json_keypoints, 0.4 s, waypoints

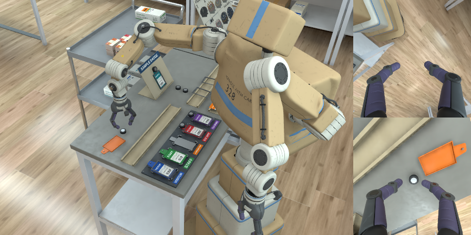R 385 -456 59, 0 2 -100, 99 -13 0, 42, tips 0 -30 146, 0 29 147. L 324 331 226, 0 0 -100, 22 98 0, 53, tips 0 35 146, 0 -35 147. Base. Camera 822 740 1204, -39 -64 -66, -85 52 0
{"right": {"points": [385.2, -458.6, 178.7, 354.4, -452.1, 58.8, 415.7, -460.4, 58.6], "thumb": [0.0, -29.5, 146.3], "index": [0.0, 29.0, 146.7]}, "left": {"points": [323.8, 331.2, 346.3, 332.1, 367.1, 226.4, 316.2, 295.4, 226.3], "thumb": [0.0, 35.3, 145.9], "index": [0.0, -34.6, 146.7]}, "base": [0.0, 0.0, 0.000]}

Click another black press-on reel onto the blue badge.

{"right": {"points": [388.0, -473.7, 162.3, 356.8, -468.1, 42.4, 418.1, -479.1, 42.2], "thumb": [0.0, -29.1, 146.3], "index": [0.0, 29.3, 146.8]}, "left": {"points": [324.4, 331.9, 345.9, 332.5, 367.6, 225.9, 316.6, 296.1, 225.9], "thumb": [0.0, 35.3, 146.0], "index": [0.0, -35.3, 146.8]}, "base": [0.1, 0.2, -0.001]}
